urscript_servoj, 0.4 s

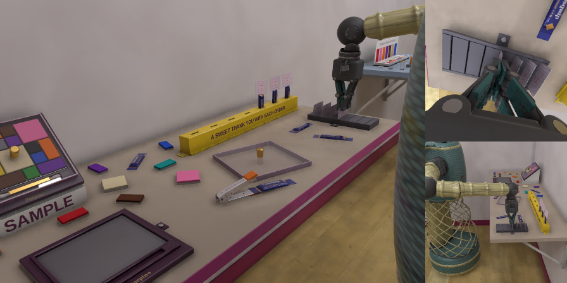R joints 103 58 70 104 -86 -78 -68, 744 -332 60, 4 1 -100, 92 39 4, 0. Torso joints 564. Base. Camera -159 508 388, 87 -35 -35, -40 -92 -5
servoj([1.8008, 1.0037, 1.2297, 1.8138, -1.5063, -1.3671, -1.1897])
rq_move(255)
set_torso([0.564])
set_base([0.000, 0.000, 0.0000])

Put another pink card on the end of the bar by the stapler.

servoj([1.7922, 1.0092, 1.2586, 1.8167, -1.5071, -1.3893, -1.1892])
set_torso([0.566])
set_base([0.000, 0.000, -0.0001])
